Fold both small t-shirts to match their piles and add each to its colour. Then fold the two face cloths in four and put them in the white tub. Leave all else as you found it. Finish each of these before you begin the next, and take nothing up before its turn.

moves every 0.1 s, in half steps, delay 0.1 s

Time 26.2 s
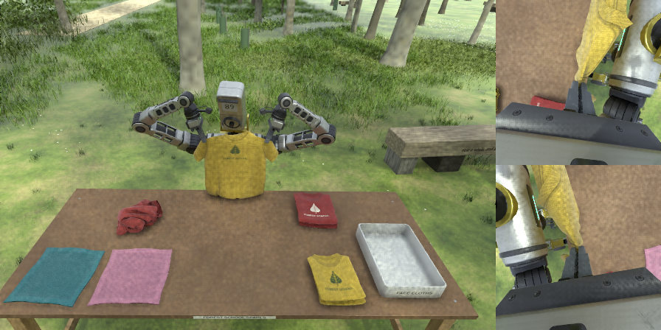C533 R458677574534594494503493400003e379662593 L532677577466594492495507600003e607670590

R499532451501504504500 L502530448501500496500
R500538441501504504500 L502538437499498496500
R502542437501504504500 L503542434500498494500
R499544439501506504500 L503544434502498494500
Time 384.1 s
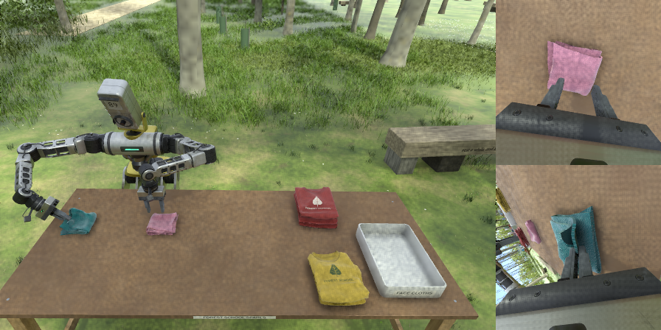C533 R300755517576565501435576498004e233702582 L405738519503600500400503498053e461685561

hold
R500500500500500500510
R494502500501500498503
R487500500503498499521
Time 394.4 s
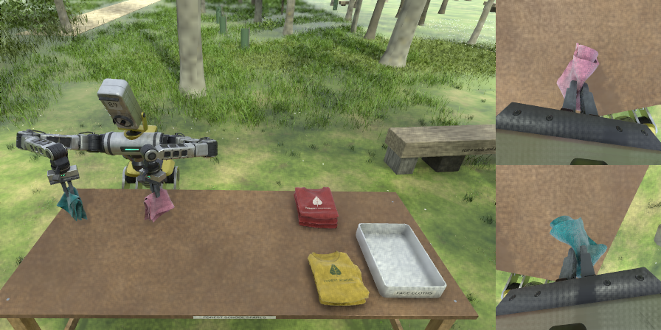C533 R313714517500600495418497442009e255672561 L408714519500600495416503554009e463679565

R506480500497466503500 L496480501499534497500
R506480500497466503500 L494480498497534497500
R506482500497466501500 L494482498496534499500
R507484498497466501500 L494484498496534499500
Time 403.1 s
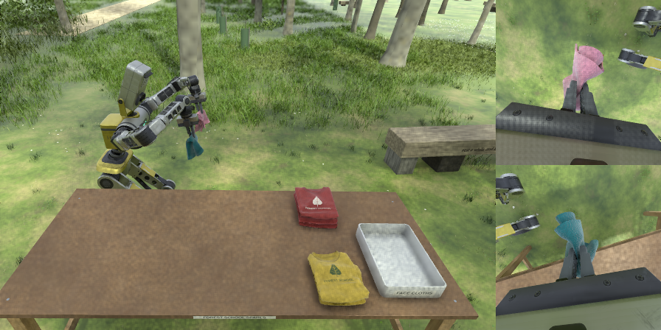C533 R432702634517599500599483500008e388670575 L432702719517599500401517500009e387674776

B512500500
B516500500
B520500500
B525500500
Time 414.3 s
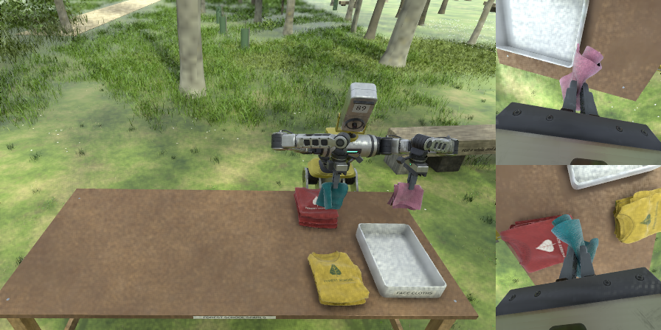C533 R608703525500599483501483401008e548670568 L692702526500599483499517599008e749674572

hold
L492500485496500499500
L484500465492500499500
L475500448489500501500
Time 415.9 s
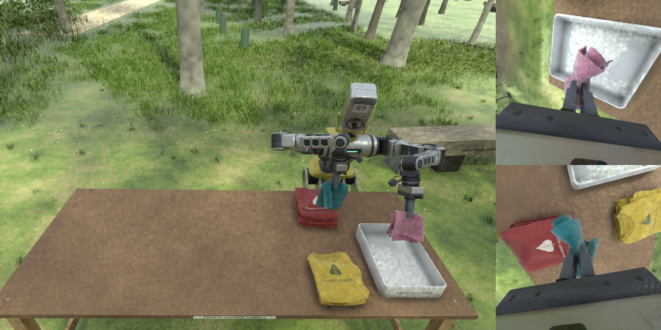C533 R608703525500599483501483401008e548670569 L673710479501586448499552586008e723678556

L494530429483500501500
L495530431484500499500
L497532432485500499500
L498538434487500500500
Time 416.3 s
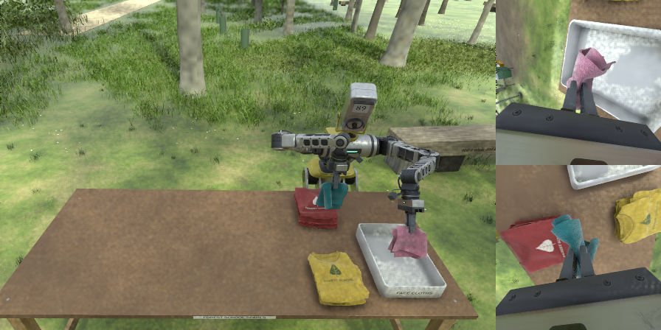C533 R608703525500599483501483401008e548670569 L672717464501580440499560580008e716684552

L501542439489500501500
L501550446490500499500
L502556456492500499500
L501550471
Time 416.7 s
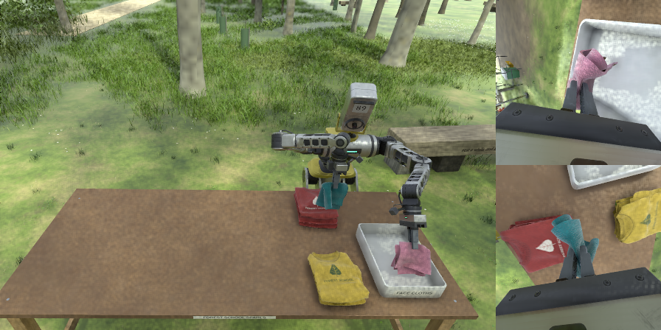C533 R608703525500599483501483401008e548670569 L672727452502576435499565576008e708691549

L502534482
L499516491
hold
hold
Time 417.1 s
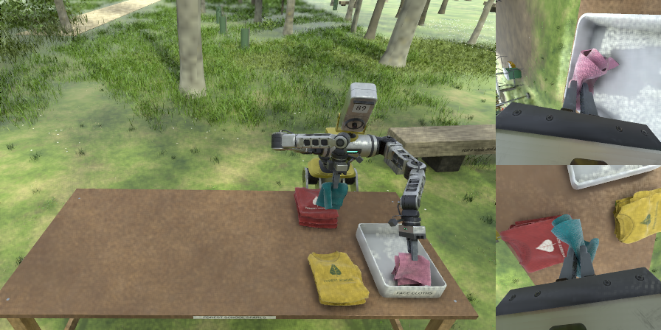C533 R608703525500599483501483401008e548670569 L671732450501576435499565576008e705694549

hold
hold
hold
hold
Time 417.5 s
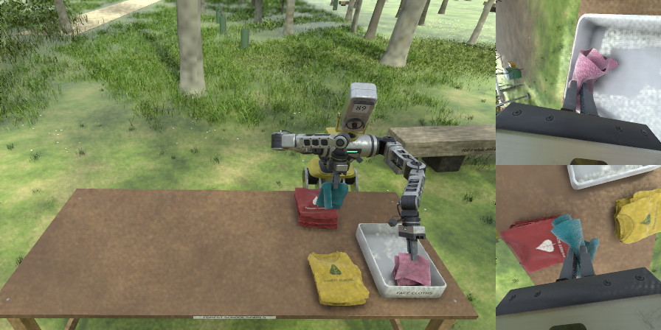C533 R608703525500599483501483401008e548670568 L672732450502576435499565576008e705694549

hold
L501500498497500501500
hold
hold
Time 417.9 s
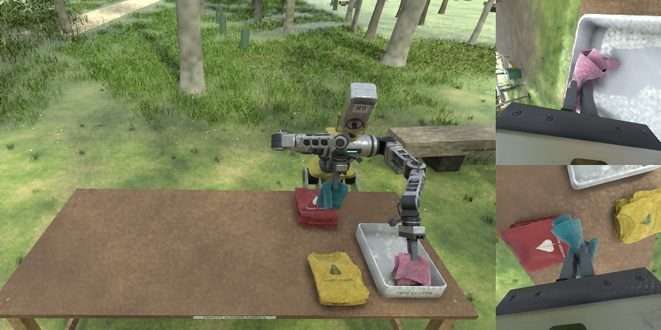C533 R608703525500599483501483401008e548670569 L672732450501575434498566575008e706694549

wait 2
L500500500
L500494500498500499500
L500480500496500499500
L501462498494500500500
L501446496489500501500
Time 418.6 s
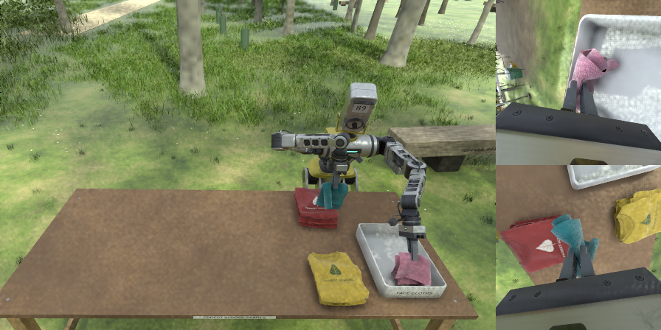C533 R608703525500599483501483401008e548670569 L672728450501574433499567574008e707692549

L501438492483500501500
L500438487475500498500
L501444484473498499500
L501454477470500501500
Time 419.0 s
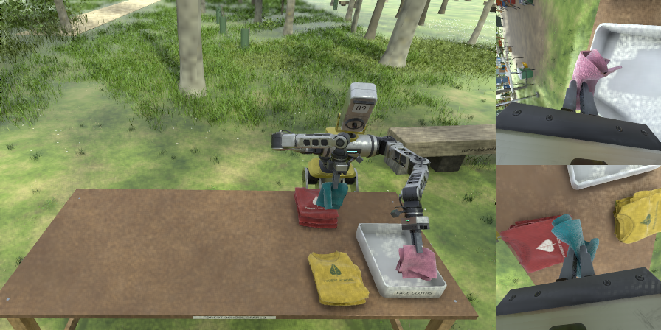C533 R608703525500599483501483401008e548670568 L672715447502563422498578563008e710688550

L502468473471500499500
L501480477477500499500
L498490487485500499500
L499496496
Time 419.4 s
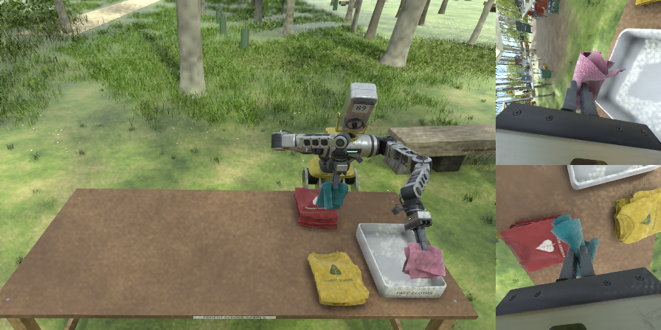C533 R608703525500599483501483401008e548670568 L672710443502551414498586551008e711688550

hold
hold
hold
hold
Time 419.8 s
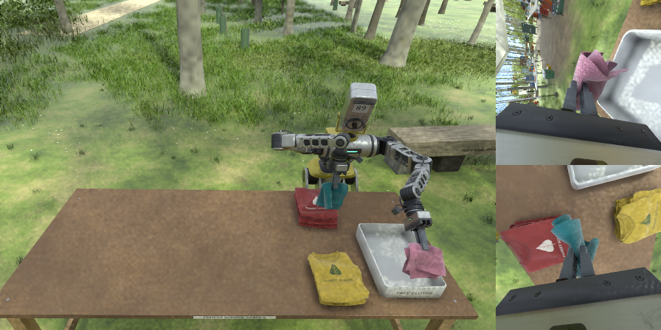C533 R608703525500599483501483401008e548670569 L672710443502550413499587550008e711688550

B501500500
B504500500
B507500500
B508500500
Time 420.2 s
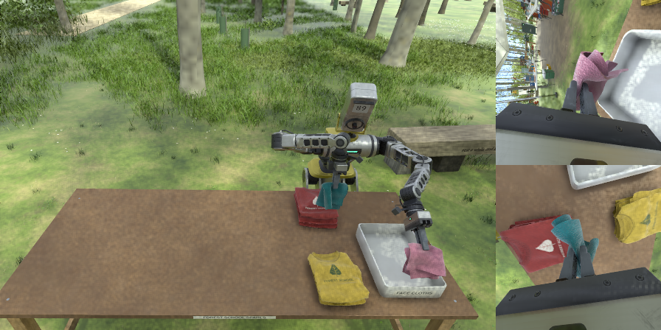C533 R608702524500599483501483401008e548670567 L672710442502550413499587550008e711688549

B507500500
B505500500
hold
hold
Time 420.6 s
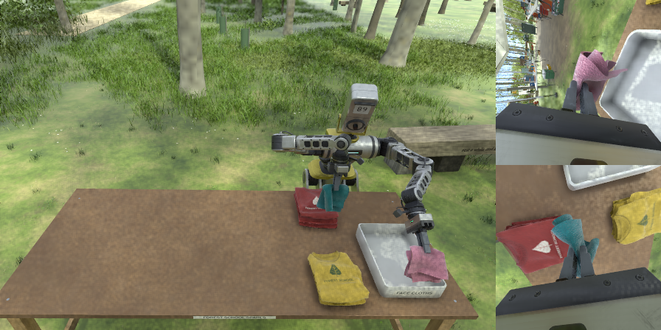C533 R608703521500599483501483401008e548670565 L672710439502550413499587550008e712688547

hold
hold
hold
hold
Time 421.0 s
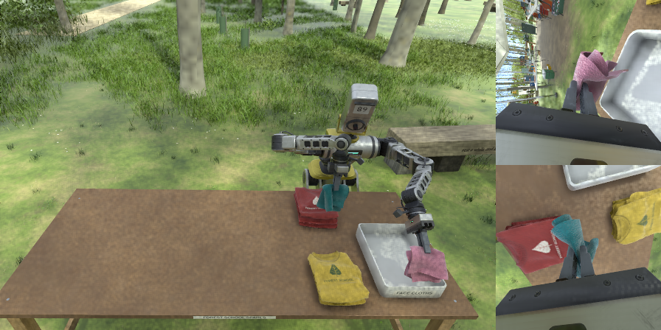C533 R608703521500599483501483401008e548670565 L672710439502550413499587550008e712688547

hold
hold
hold
hold
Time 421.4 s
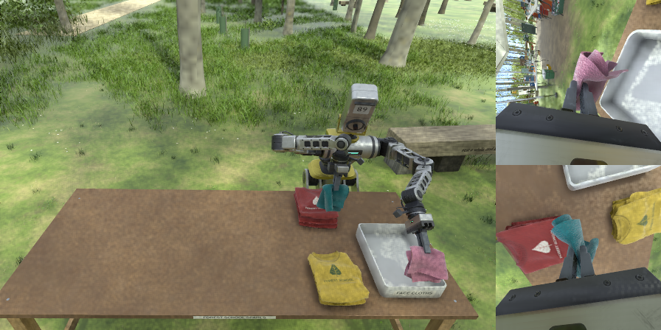C533 R608703521500599483501483401008e548670565 L672710439502550413499587550008e712688547

hold
hold
hold
hold
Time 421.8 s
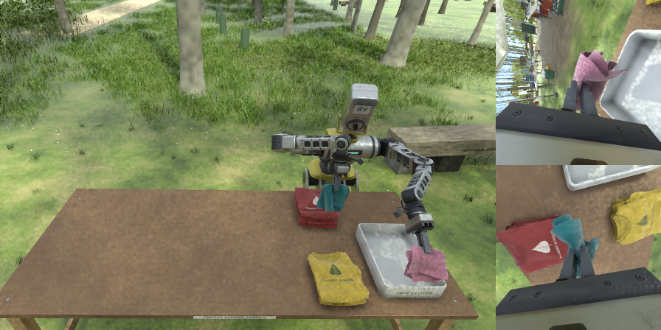C533 R608703521500599483501483401008e548670565 L672710439502550413499587550008e712688547

hold
hold
hold
hold
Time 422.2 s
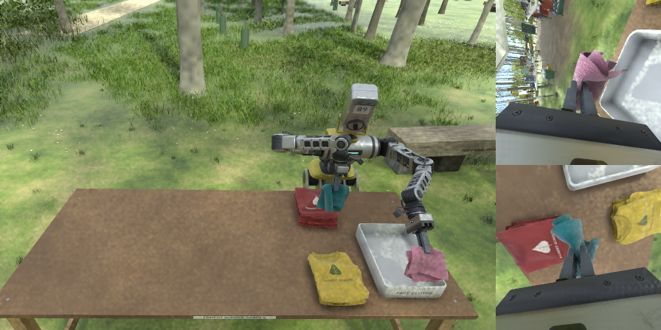C533 R608703521500599483501483401008e548670565 L672710439502550413499587550008e712688547

hold
L500500487494500500500
L500500475490500499500
L500502462484500499500
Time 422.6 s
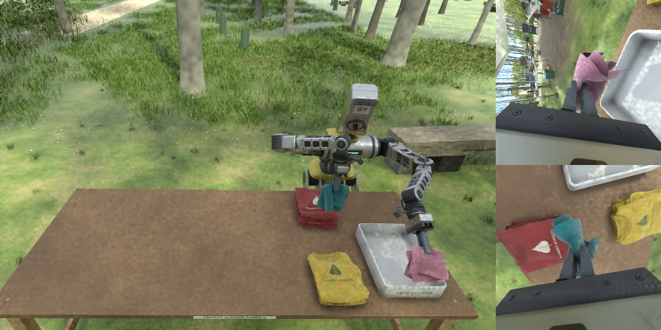C533 R608703521500599483501483401008e548670565 L672710437502547412499588547008e710689546

L500502454477500499500
L500504449473500499500
L499508451473500499500
L501516458473500499500
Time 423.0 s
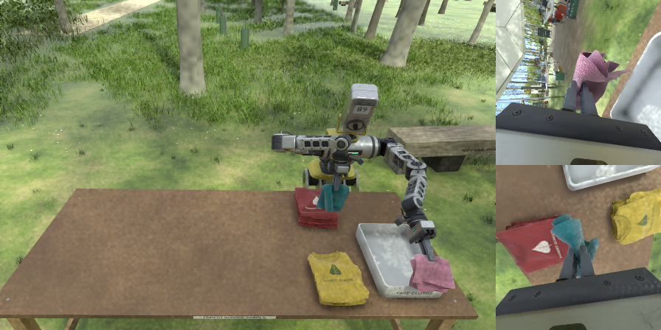C533 R608703521500599483501483401008e548670565 L672711428502533406499594533008e700695545

L500526466475500498500
L500536481
L498542493494500500500
L503536499
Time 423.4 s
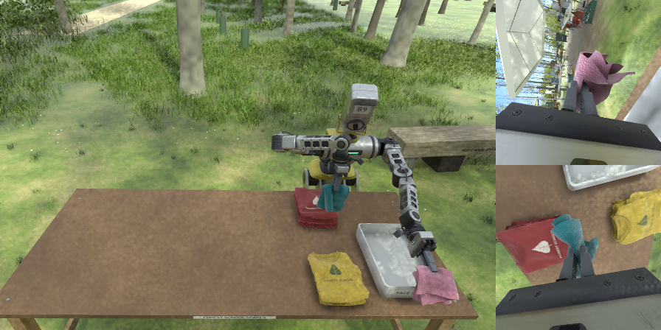C533 R608703521500599483501483401008e548670565 L672717422502521402500598521008e689704546

L502528501
hold
L500504500
hold
